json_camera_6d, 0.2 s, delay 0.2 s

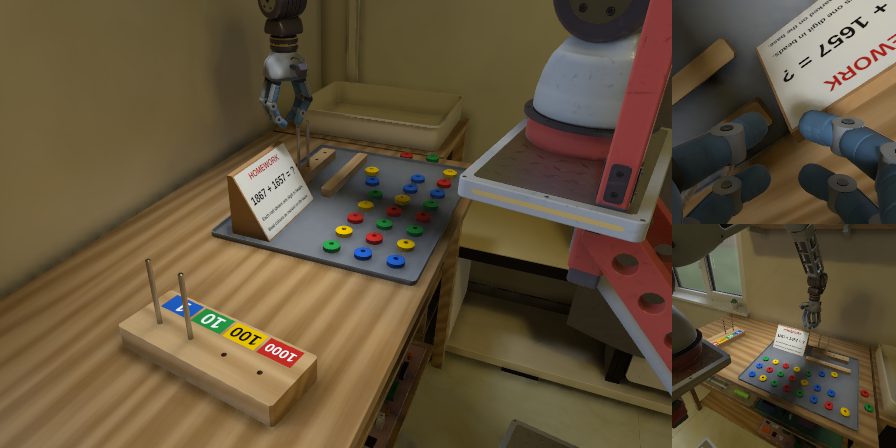R -111 -239 1220, -1 87 49, -84 26 -47, 18, tips 18 -17 146, 18 17 146, -18 17 147, -18 -17 147. Base. Camera 587, 1 -87 -49
{"arm": {"position": [-0.111, -0.239, 1.220], "rotation": [0.535, 0.418, -0.734, -0.845, 0.257, -0.469], "gripper": 0.018, "thumb": [0.018, -0.017, 0.146], "index": [0.018, 0.017, 0.146], "middle": [-0.018, 0.017, 0.147], "ring": [-0.018, -0.017, 0.147]}, "base": [0.000, 0.000, 0.000]}

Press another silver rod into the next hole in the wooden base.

{"arm": {"position": [-0.090, -0.285, 1.306], "rotation": [0.534, 0.416, -0.736, -0.845, 0.254, -0.470], "gripper": 0.018, "thumb": [0.018, -0.018, 0.146], "index": [0.018, 0.017, 0.147], "middle": [-0.018, 0.016, 0.147], "ring": [-0.018, -0.016, 0.147]}, "base": [0.000, 0.000, 0.000]}
